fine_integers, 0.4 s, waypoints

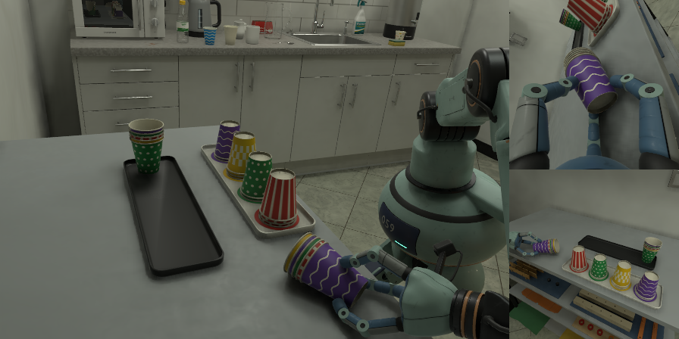R 410 292 885, 45 -85 -29, -14 26 -96, 54, tips 0 -34 146, 31 17 146, -31 17 146. Base. Camera 756 667 1306, -37 -82 -44, -92 38 7
40981,29203,88534,-5678,22536,-16669,5441,0,-3442,14592,3100,1684,14609,-3148,1729,14630,0,0,0

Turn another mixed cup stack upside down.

41151,28762,89462,-5955,23665,-15356,3842,0,-2998,14598,2432,1436,14539,-2492,1479,14526,-6,-5,0
